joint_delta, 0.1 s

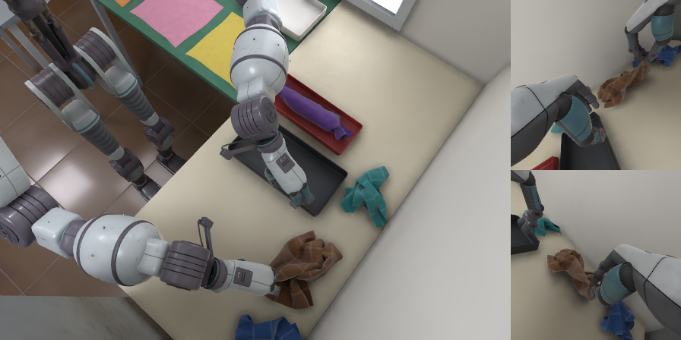R joints 34 21 -25 92 30 -62 0, 766 -122 125, 14 7 -99, 90 41 16, 0, tips 22 51 151, 30 70 154, 6 67 152. L joints 45 37 -56 107 18 -70 54, 679 96 135, 11 -2 -99, -99 8 -11, 49, tips 21 -23 153, 30 -93 155, 6 -93 154. Torso joints 569. Base. Camera 784 -166 1047, -21 27 -94, 78 63 0

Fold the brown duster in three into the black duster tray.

R477502516548453484553500t501511496i499489496m500498499 L500500500500500500500501t500500500i500500500m500500500 B500500500
